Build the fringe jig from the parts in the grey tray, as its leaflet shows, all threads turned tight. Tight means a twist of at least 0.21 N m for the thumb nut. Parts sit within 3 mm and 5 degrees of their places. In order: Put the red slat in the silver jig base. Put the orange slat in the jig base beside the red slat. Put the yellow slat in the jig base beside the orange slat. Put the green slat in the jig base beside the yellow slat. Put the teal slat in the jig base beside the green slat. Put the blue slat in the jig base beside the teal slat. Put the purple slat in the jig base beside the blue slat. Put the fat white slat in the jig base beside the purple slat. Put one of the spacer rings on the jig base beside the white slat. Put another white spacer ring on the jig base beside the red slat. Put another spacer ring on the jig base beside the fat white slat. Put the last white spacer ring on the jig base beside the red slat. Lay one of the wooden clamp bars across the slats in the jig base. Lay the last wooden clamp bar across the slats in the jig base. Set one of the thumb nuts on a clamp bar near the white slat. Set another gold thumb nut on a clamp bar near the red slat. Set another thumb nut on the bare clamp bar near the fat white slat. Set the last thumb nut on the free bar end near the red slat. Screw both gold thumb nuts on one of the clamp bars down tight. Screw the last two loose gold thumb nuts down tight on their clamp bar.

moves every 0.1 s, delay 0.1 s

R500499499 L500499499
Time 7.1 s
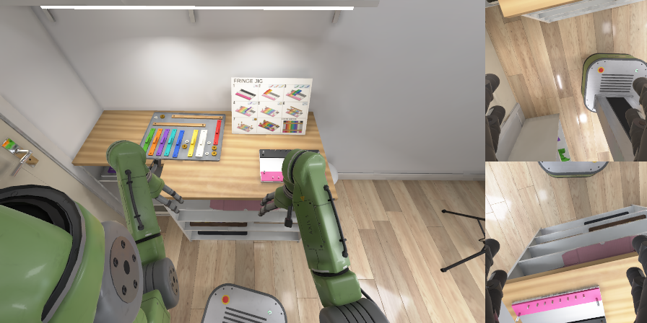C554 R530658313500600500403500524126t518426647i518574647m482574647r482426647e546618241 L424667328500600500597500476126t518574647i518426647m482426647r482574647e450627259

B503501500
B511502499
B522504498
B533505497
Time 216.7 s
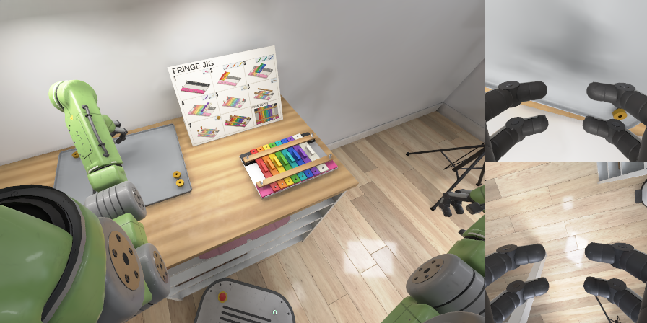C554 R637634296500600500480500598034t518475630i518524630m482524630r482475631e579596253 L366642374478594526425501433034t518525631i518475631m482475631r482524630e421609297

L431507506504514504500
L436513506504513503500
L445517505504511503500
L458517504504509503500
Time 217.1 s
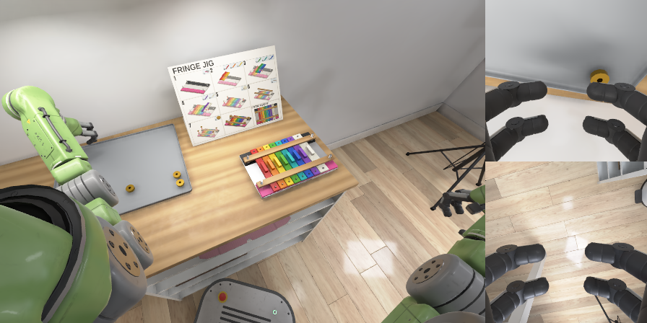C554 R637634296500600500480500598034t518475630i518524630m482524630r482475631e579596253 L340647376480592534414501448034t518525631i518475630m482475631r482524631e405603301

L473513502503506503500
L486507501502503502500
L495502500
hold
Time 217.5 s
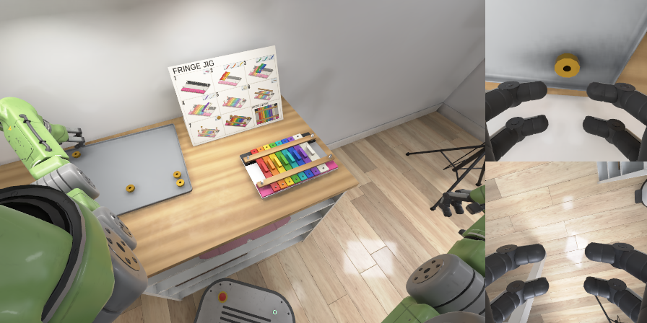C554 R638634296500600500480500598034t518475630i518524630m482524630r482475631e579596253 L332652377481591537411500454034t518525631i518475630m482475631r482524631e400601301

hold
hold
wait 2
R501500498 L502498499
L503498499
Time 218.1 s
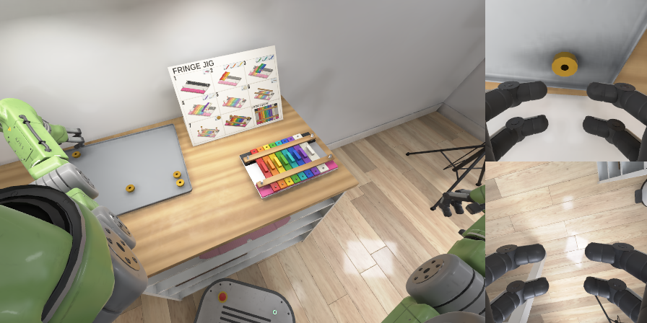C554 R638634296500600500480500598034t518475630i518524630m482524630r482475631e579596253 L332651377480591537412500453034t518525631i518475630m482475631r482524631e400602301

hold
R501500499 L501499499
Le498508503
hold
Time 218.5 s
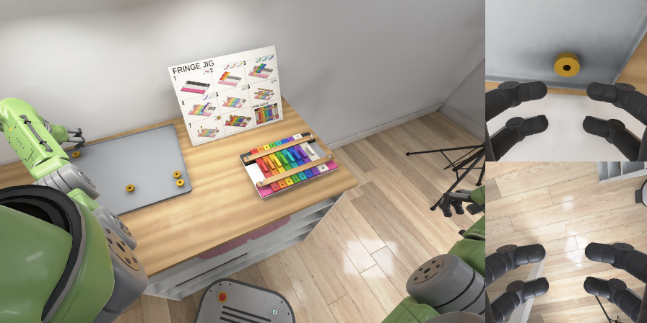C554 R638634296500600500480500598034t518475630i518524630m482524630r482475631e579596253 L332651377480591537412500453034t518525631i518475630m482475631r482524631e401602301

hold
L500503500e500495501
L500508501
L500516501500501500500
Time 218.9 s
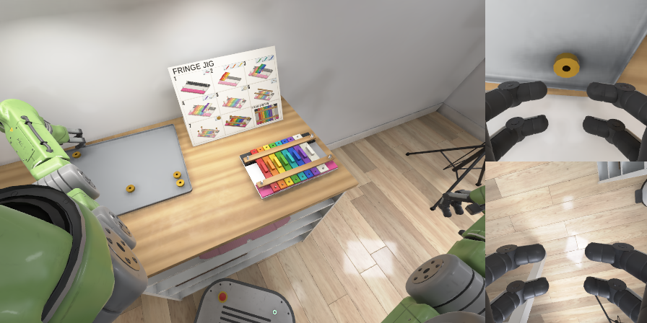C554 R638635296500600500480500598034t518475630i518524630m482524630r482475631e579597253 L332655378481591537411500454034t518525631i518475630m482475631r482524631e400602302

L500522500
L500517500
L501510500
L501504499
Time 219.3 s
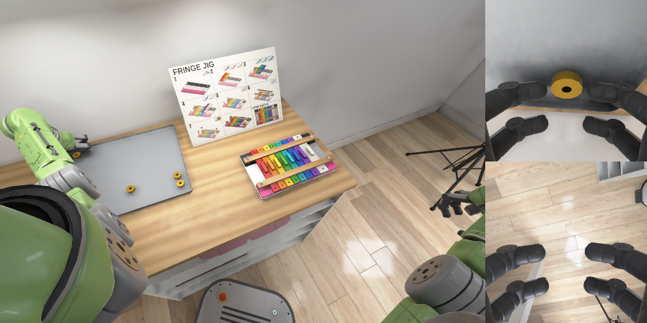C554 R638635296500600500480500598034t518475630i518524630m482524630r482475631e579597253 L332661378481591537411500454034t518525631i518475630m482475631r482524631e400604302

hold
hold
hold
Lt500497500i500503500m500503500r500497500
Lt500495500i500505500m500505500r500495500
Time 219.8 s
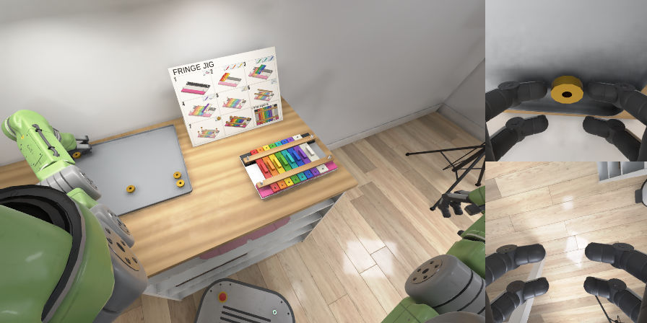C554 R638635296500600500480500598034t518475630i518524630m482524630r482475631e579597253 L332662378481591537411500454033t518525631i518476630m482476631r482524631e400604302

Lt500495500m500505500
Lt500496500i500505500m500505500r500495500
Li500505500m500505500r500495500
Lt500502500i500501500m500505500r500495500
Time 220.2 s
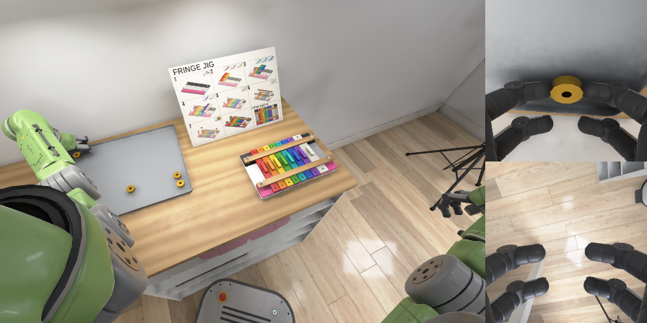C554 R638635296500600500480500598034t518475630i518524630m482524630r482475631e579597253 L332662378481591537411500454024t518520631i518480631m482482631r482518631e400604302

Li500499500m500505500r500495500
Lm500505500r500495500
Lm500505500r500495500
Lt500496499i500504499m500502499r500498499
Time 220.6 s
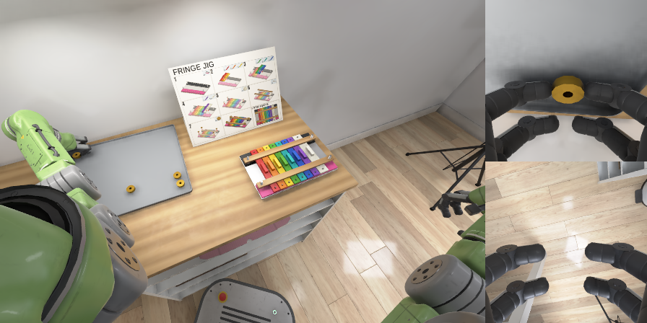C554 R638635296500600500480500598034t518475630i518524630m482524630r482475631e579597253 L332662378481591537411500454026t518522631i518480631m482488631r482512631e400604302

Lt500493498i500509497m500505497r500495497
Lt500493500i500505500m500502500r500498500
Lt500497499i500503499m500503500r500498500
Lt500495497i500507496m500505498r500496498
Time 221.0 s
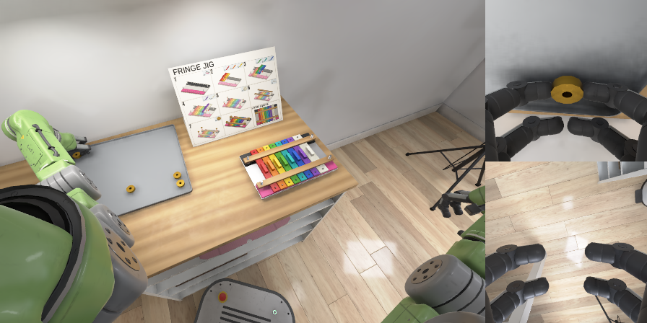C554 R638635296500600500480500598034t518475630i518524630m482524630r482475631e579597253 L332662378481591537411500454022t518519632i518481632m482491630r482509630e400604302

Lt500493495i500512493m500508495r500492495
Lt500493496
L501497499t500491497i500513495m500507497r500493497
L501490499t500492497
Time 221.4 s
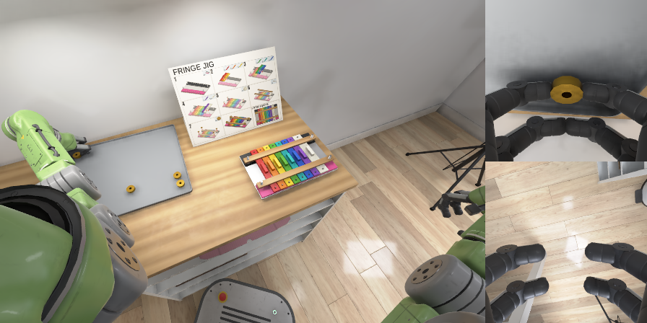C554 R638635296500600500480500598034t518475630i518524630m482524630r482475631e579597253 L332662378481591537411500454021t518518630i518482630m482494628r482506628e400604302

L502479499
L509463499500502500500
L521455498500505500500
L542466497500508500500
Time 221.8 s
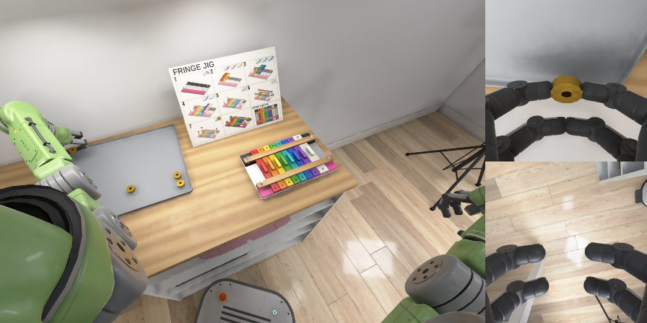C554 R638635296500600500480500598034t518475630i518524630m482524630r482475631e579597253 L338647378482591538409500458021t518518631i518482631m482494629r482506628e403603301

L560485497500511500500
L570497497500512499500
L571498497500511499500
L571499497499511499500
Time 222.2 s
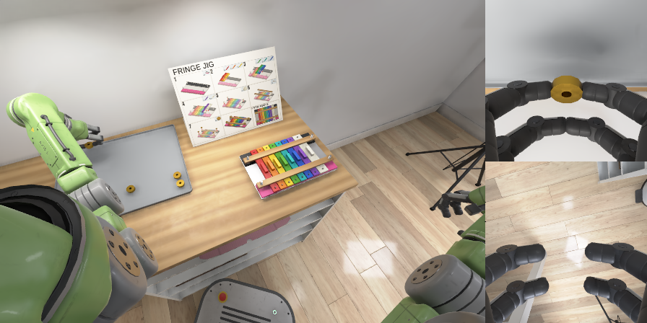C554 R638635296500600500480500598034t518475630i518524630m482524630r482475631e579597253 L365645377487590541404499472021t518518631i518482631m482494629r482506628e417612295

L570499497499512499500
L570499497499512499500
L570499496500511499500
L571500496500511499500
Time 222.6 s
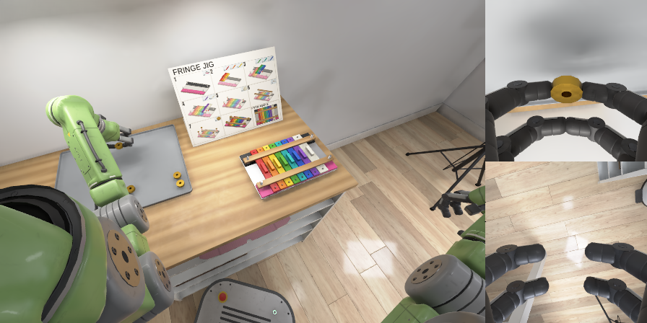C554 R638635296500600500480500598034t518475630i518524630m482524630r482475631e579597253 L391645376493590542401499486021t518518631i518482631m482494629r482506628e431618289

L571500497500512499500
L570499497499512499500
L570499497499512499500
L570499497500511499500
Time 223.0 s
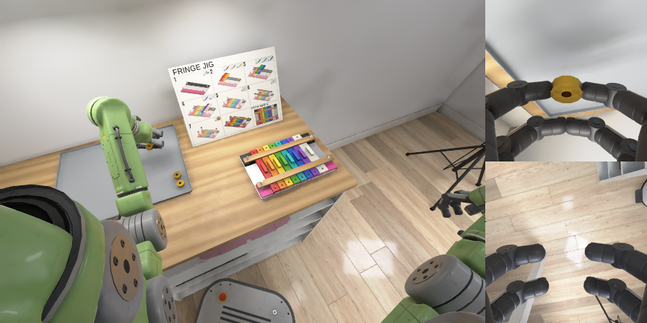C554 R638636296500600500480500598034t518475630i518524630m482524630r482475631e579597253 L423645375500591542400499503021t518518631i518482631m482494629r482506628e442620283

L570500497500511499500
L570500497499512499500
L570499497499512499500
L570499497500511499500
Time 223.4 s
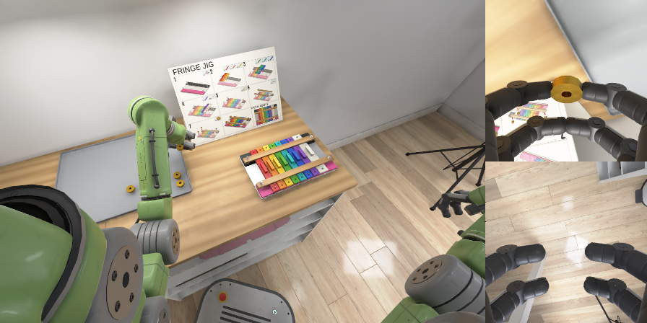C554 R637636296500600500480500598034t518475630i518524630m482524630r482475631e578597253 L452644374507591541402499519021t518518631i518482631m482494629r482506628e449621279

L570499497500511499500
L570499496500512499500
L569499496500512499500
L569499497500511499500
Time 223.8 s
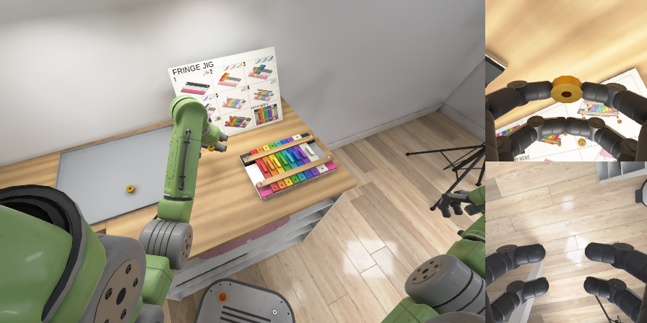C554 R637636296500600500480500598034t518475630i518524630m482524630r482475631e578597253 L477644373513591540405499532021t518518631i518482631m482494629r482506628e456620280

L569499497500511499500
L569499497500511499500
L568499497500511499500
L568498497500512499500
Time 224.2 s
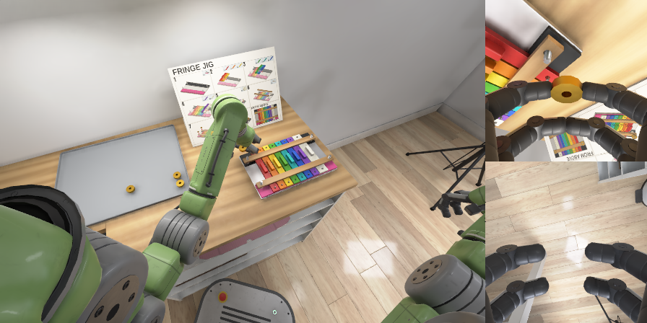C554 R637636296500600500480500598034t518475630i518524630m482524630r482475631e578597253 L510644372519591537412499548020t518518631i518482631m482494629r482506628e465618285

L568498497500512499500
L569498497500511499500
L569499497500511499500
L568498497500511499500
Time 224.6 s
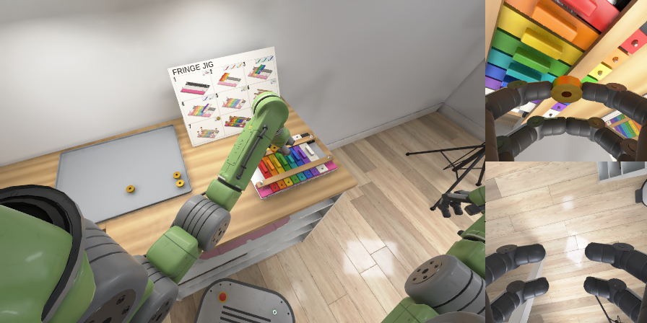C554 R637636296500600500480500598034t518475630i518524630m482524630r482475631e578597253 L539644371525591533421500561020t518518631i518482631m482494629r482506628e478613291

L568498497500511499500
L568498497501511499500
L567498497501511499500
L561498498500510499500
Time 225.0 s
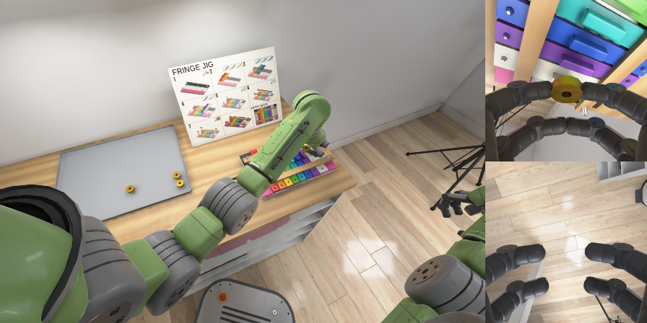C554 R637636296500600500480500598034t518475630i518524630m482524630r482475631e578597253 L563644370529591529430499571020t518518631i518482631m482494629r482506628e493604297

L552497498500509499500
L536498498501506499500
L522498499501504499500
L509499500
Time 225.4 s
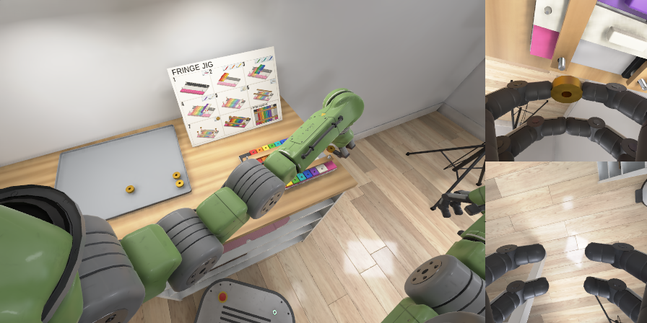C554 R637636296500600500480500598034t518475630i518524630m482524630r482475631e577597253 L580644369532591526437500578020t518518631i518482631m482494629r482506628e503596301

hold
hold
hold
hold
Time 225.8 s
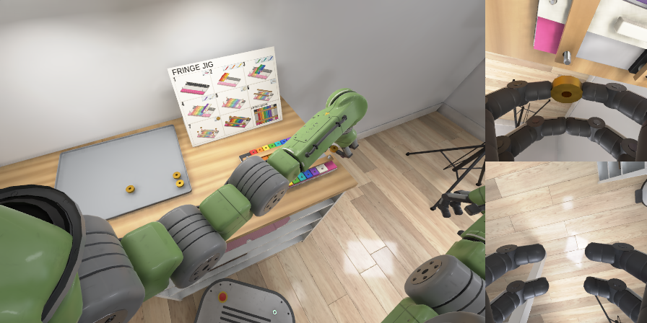C554 R637636296500600500480500598034t518475630i518524630m482524630r482475631e578597253 L581643370532591526437500578020t518518631i518482631m482494629r482506628e504595301

hold
L498499499
L497499499
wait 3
L499501499e499495500
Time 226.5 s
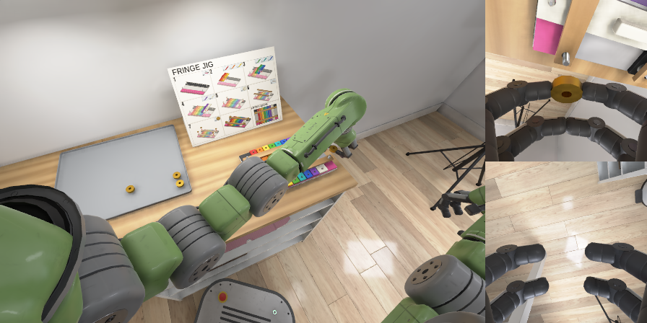C554 R637636296500600500480500598034t518475630i518524630m482524630r482475631e578597253 L581644370532591526437500578020t518518631i518482631m482494629r482506628e504596301

L499504499
L499510499500500499500
L499516498
L499516499
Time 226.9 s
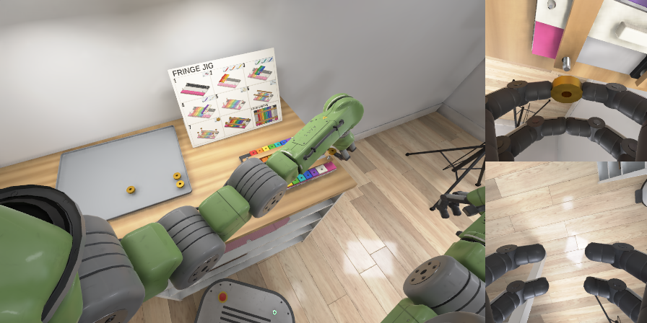C554 R637637296500600500480500598034t518475630i518524630m482524630r482475631e578598253 L581649370533591526437500578020t518518631i518482631m482494629r482506628e503597301

L499514499
L498510499
L498505499
L499501499
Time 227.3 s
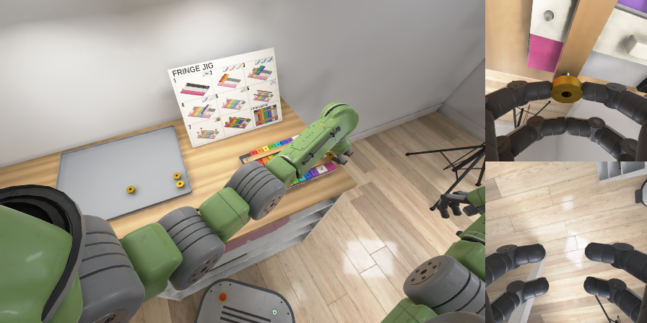C554 R637637296500600500480500598034t518475630i518524630m482524630r482475631e578598253 L581654370533591526437500578021t518518631i518482631m482494629r482506628e503599301

hold
hold
L498499499
Lt500494497i500510495m500505497r500495497
Lt500498499i500504498m500502499r500498499
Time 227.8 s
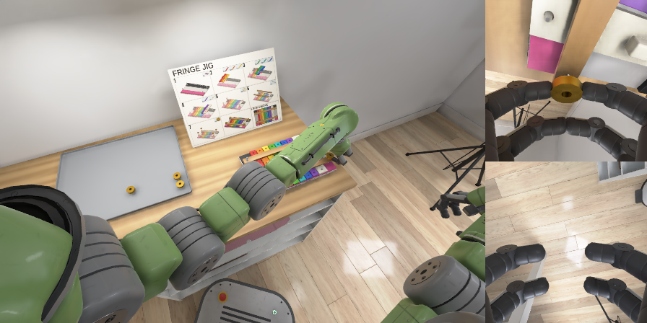C554 R637637296500600500480500598034t518475630i518524630m482524630r482475631e578598253 L581654370533591526437500578021t518518631i518482631m482494629r482506628e503599301

L499498499t500501500i500499500m500499500r500501500
Lt500501500i500499500
Lt500502500i500498500m500498500r500502500
Lt500502500i500498500m500497500r500503500
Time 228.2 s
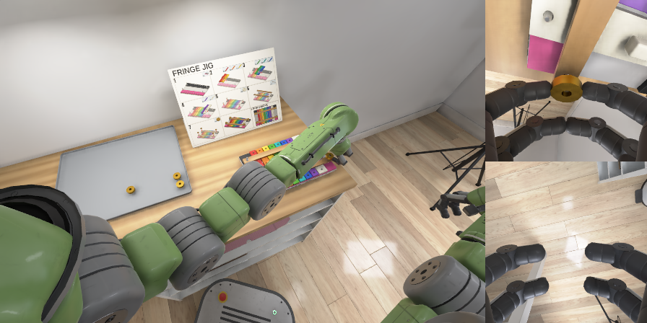C554 R637637296500600500480500598034t518475630i518524630m482524630r482475631e578598253 L581654370533591526437500578024t518520631i518480632m482493629r482508629e503599301

Lt500505499i500495499m500492500r500508500
Lt500507499i500492499m500484501r500515501
L498499499t500504499i500495499r500514501
L498498499t500501500i500499500r500510502
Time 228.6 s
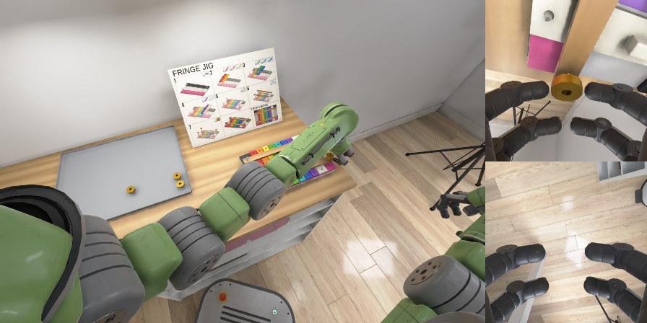C554 R637637296500600500480500598034t518475630i518524630m482524630r482475631e578598253 L581653370533591526437500578037t518527631i518473631m482480630r482520629e503599301

L498495499m500495501r500505501
L499487499t500499500i500502500
L497479499
L487478500
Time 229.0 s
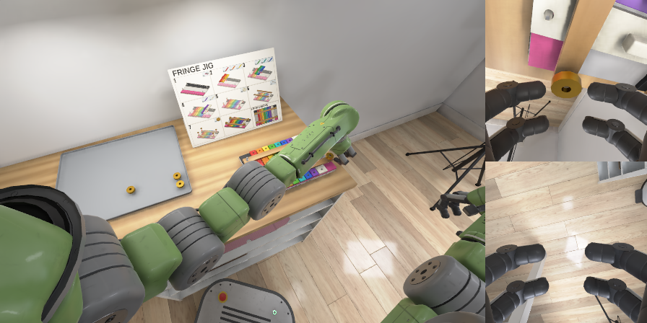C554 R637637296500600500480500598034t518475630i518524630m482524630r482475631e578598253 L581650370533591526437500578035t518526631i518475631m482476630r482524630e503598301

L474482502499499501500
L456488504498497502500
L441494506497496503500
L433499506497496504500
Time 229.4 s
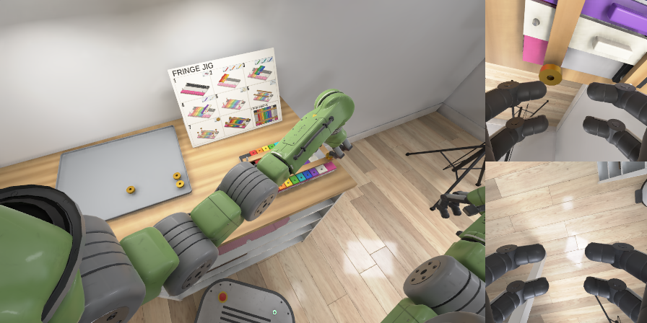C554 R637637296500600500480500598034t518475630i518524630m482524630r482475631e578598253 L565644371530592526435500576035t518525630i518475631m482475631r482525630e494601300

L432499507497496504500
L432499507496496504500
L433499507496496504500
L433499507496496504500
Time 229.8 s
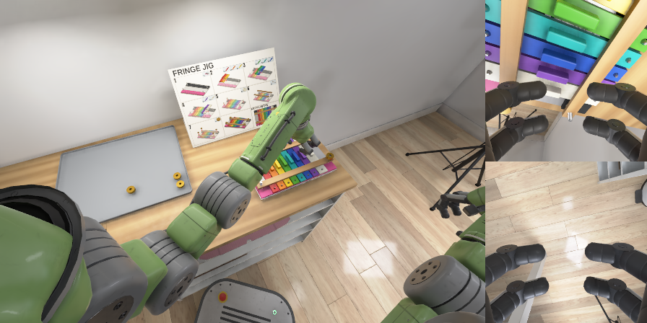C554 R637637296500600500480500598034t518475630i518524630m482524630r482475631e578598253 L537644374524594523431500572035t518525630i518475631m482475631r482525630e481605298

L432499507496496504500
L432499506496496504500
L432500506496496504500
L432500507497496504500
